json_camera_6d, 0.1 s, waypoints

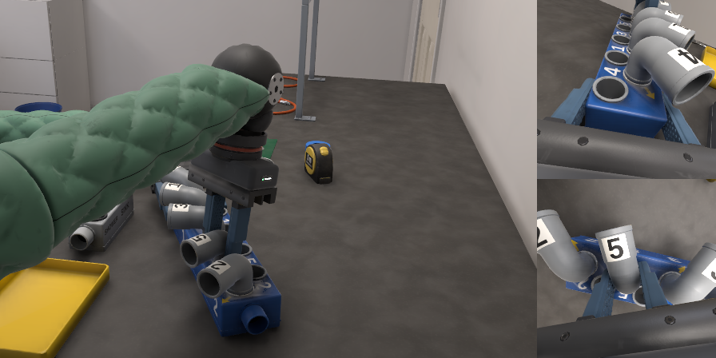R -58 85 784, -15 95 27, -71 -29 64, 30. L -115 47 984, 31 62 -72, -94 10 -32, 75. Camera 461, 4 -92 -39
{"right": {"position": [-0.058, 0.085, 0.784], "rotation": [-0.687, 0.093, -0.721, -0.711, -0.293, 0.640], "gripper": 0.030}, "left": {"position": [-0.115, 0.047, 0.984], "rotation": [0.127, -0.779, -0.614, -0.942, 0.099, -0.320], "gripper": 0.075}}

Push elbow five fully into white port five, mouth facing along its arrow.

{"right": {"position": [-0.058, 0.084, 0.784], "rotation": [-0.681, 0.099, -0.725, -0.717, -0.291, 0.634], "gripper": 0.000}, "left": {"position": [-0.116, 0.050, 0.985], "rotation": [0.128, -0.770, -0.625, -0.943, 0.100, -0.317], "gripper": 0.065}}
